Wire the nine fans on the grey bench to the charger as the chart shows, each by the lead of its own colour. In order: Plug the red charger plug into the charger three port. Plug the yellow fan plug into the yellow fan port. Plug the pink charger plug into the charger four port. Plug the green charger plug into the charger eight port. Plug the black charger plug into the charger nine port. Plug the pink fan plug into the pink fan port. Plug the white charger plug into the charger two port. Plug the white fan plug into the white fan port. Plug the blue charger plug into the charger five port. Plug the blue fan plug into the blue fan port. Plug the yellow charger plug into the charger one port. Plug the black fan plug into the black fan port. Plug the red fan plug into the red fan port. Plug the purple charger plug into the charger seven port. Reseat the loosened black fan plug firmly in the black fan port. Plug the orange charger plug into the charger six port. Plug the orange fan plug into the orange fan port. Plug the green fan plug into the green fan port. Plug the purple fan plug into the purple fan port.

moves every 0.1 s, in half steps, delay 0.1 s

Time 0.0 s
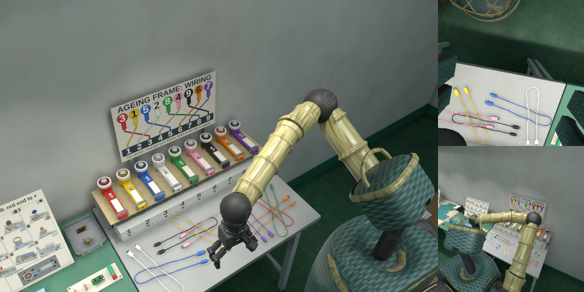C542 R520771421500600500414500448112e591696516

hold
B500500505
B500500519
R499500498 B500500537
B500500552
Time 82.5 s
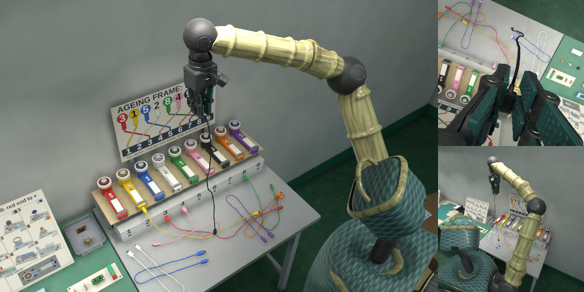C542 R494675481500600500426500433015e603661508

hold
hold
hold
hold
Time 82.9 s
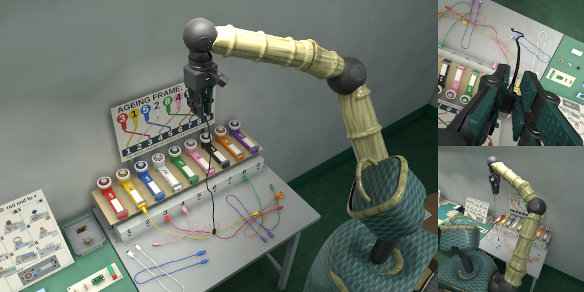C542 R494675481500600500426500433015e603661508

hold
hold
hold
hold
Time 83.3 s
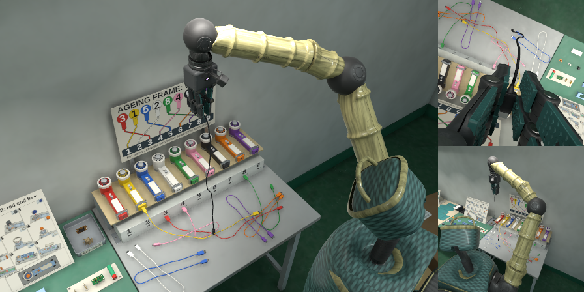C542 R494675481500600500426500433015e603661508

hold
hold
hold
hold
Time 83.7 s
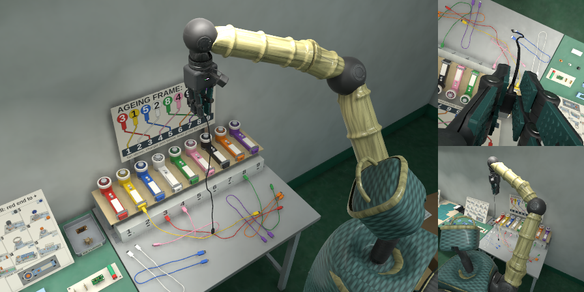C542 R494675481500600500426500433015e603661508

hold
hold
hold
hold
hold
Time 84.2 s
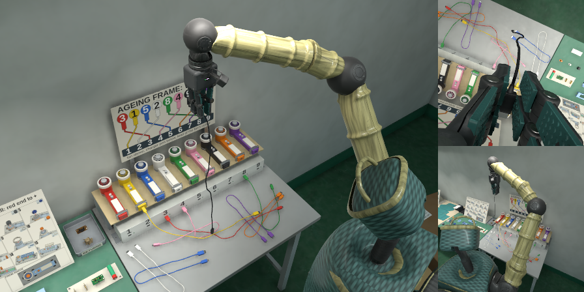C542 R494675481500600500426500433015e603661508

hold
R502516501
R507536502e515504517
R510558506e522508525
R512574507
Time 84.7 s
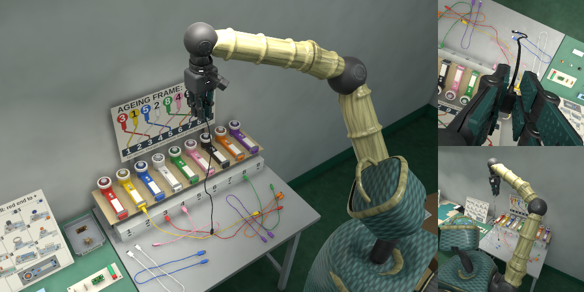C542 R495679481500600501426501433015e604661510

R513596511
R515612517498502501500
R515620525
R514618529500502500500e522534548
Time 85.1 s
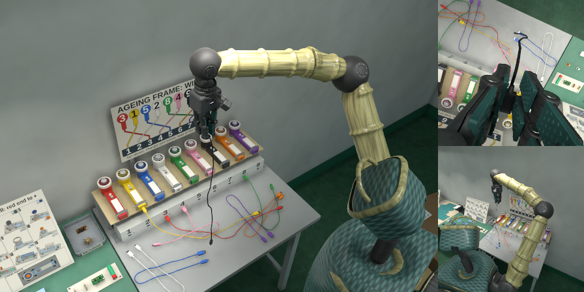C542 R498703485500600500426500433015e611669523

R518610541499502498500e525534545
R523602552
R531592566500502500500
R541584580
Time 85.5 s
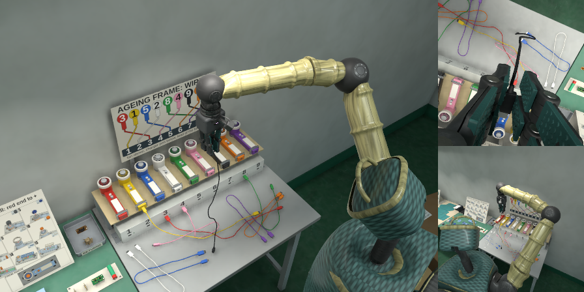C542 R502724493500600500425500434015e615675531

R549572586500502500500
R552562589500502500500
R552558591500502500500
R553556593500502500500
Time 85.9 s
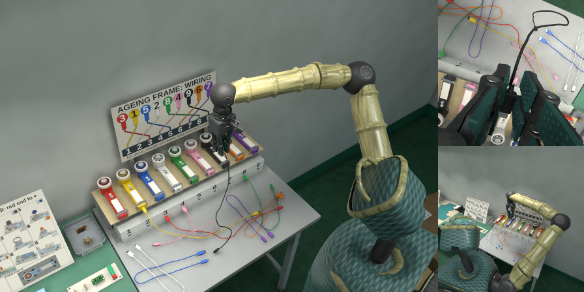C542 R512741512500600500424500435015e628685543

R553558593
R552562591502502499500
R553568585502504499500
R551572579
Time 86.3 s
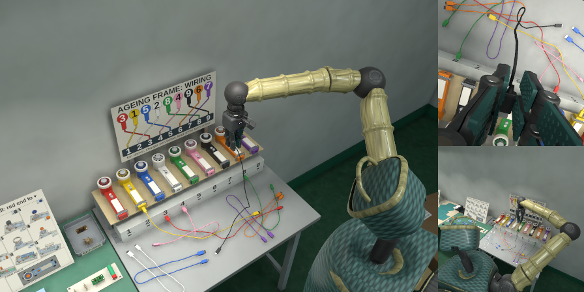C542 R524755533500600500423499436015e642696552

R552580575
R550586569499502498500
R549590563
R550596559502502499500
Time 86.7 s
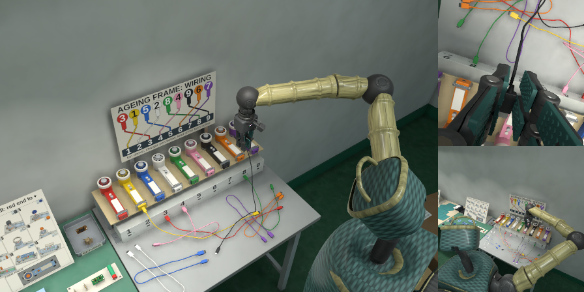C542 R535773550500600499422499438015e654707557

R549596555
R548596553500502500500
R548598553500504500500
R547598551
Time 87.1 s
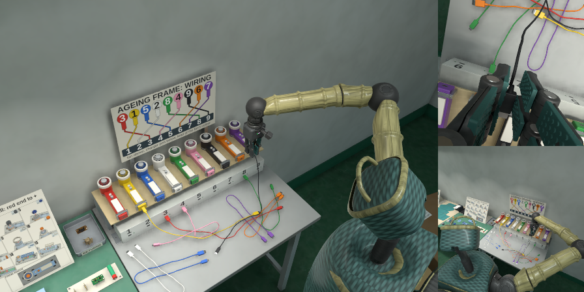C542 R547797564500600499420500439015e667722562

R550598546
R551600542502502499500
R555604534
R557604526
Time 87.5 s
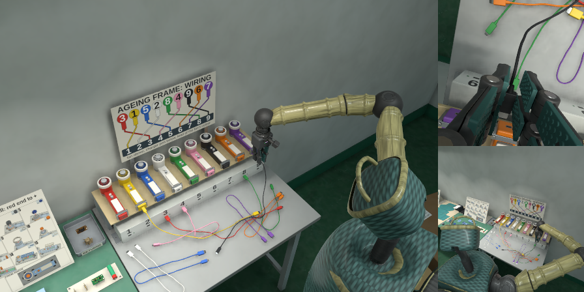C542 R557817574500600499420500441015e672729563

R555604518501502502500
R548600516
R527586522
R506568528
